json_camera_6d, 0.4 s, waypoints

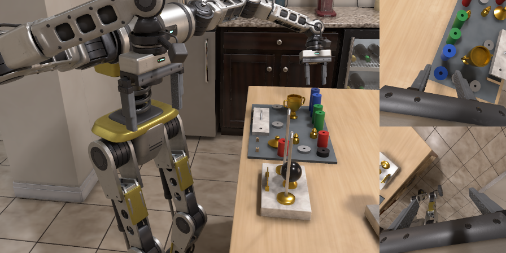R -64 -26 741, 3 90 44, -65 35 -68, 110. L 494 -175 1543, 3 100 -2, -100 3 2, 50. Camera 668, -3 -90 -44
{"right": {"position": [-0.064, -0.026, 0.741], "rotation": [0.763, 0.265, -0.590, -0.646, 0.354, -0.677], "gripper": 0.110}, "left": {"position": [0.494, -0.175, 1.543], "rotation": [-0.025, -0.018, -1.000, -0.999, 0.028, 0.025], "gripper": 0.050}}

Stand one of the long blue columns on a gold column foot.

{"right": {"position": [-0.064, -0.026, 0.741], "rotation": [0.763, 0.265, -0.589, -0.645, 0.354, -0.677], "gripper": 0.110}, "left": {"position": [0.497, -0.132, 1.564], "rotation": [-0.020, -0.011, -1.000, -0.999, 0.030, 0.019], "gripper": 0.050}}
